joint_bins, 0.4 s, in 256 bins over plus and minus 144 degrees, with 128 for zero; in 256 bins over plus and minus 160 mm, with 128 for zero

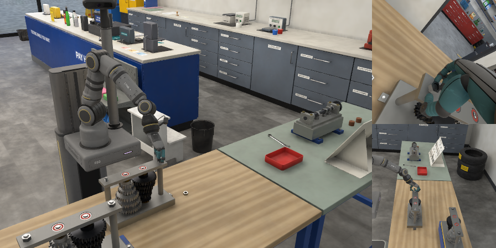R joints -31 9 -13 116 -37 28 61, 493 97 1008, -1 0 -100, 97 -24 -1, 16, tips 14 20 90, 14 60 91, 5 36 62. Torso joints 573. Base. Camera 1565 -546 1733, -74 53 -41, 59 81 0

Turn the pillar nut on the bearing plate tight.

158 128 152 128 168 124 64 49 128 128 128 128 128 128 128 128 128 128 128 128 128
